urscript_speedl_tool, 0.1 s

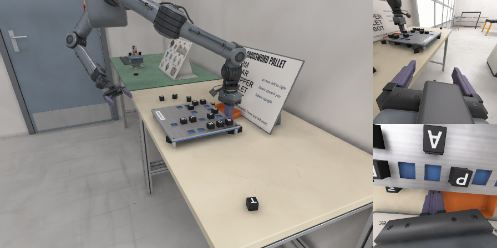R 185 459 986, 1 100 -1, -60 1 80, 2. L -343 430 1163, 65 18 -74, -76 18 -63, 94. Base. Camera 1324, -1 45 89, 100 2 0

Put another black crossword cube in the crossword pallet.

speedl(in_tool([0.013, -0.010, 0.005, 0.00, 0.00, 0.73]), a=5) # right
rq_move(255) # right
speedl(in_tool([0.000, 0.000, 0.000, 0.00, 0.00, 0.00]), a=5) # left
rq_move(0) # left
set_base([0.000, 0.000, 0.00])
